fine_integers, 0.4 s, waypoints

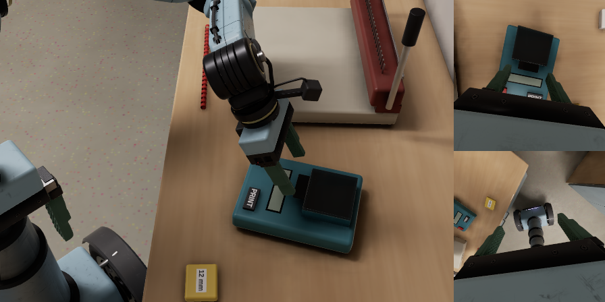R 417 -27 305, 0 0 -100, 0 -100 0, 110. L 423 397 104, 40 24 -88, 52 -85 1, 72. Camera 755 -42 763, -49 44 -75, 68 74 -1
41739,-2730,30549,31416,-5,-3,11000,42295,39706,10359,-28276,-7948,-7023,7200

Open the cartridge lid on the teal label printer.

41735,-2721,30542,31418,-5,-2,11000,43070,40273,8061,-28282,-7915,-7023,6900
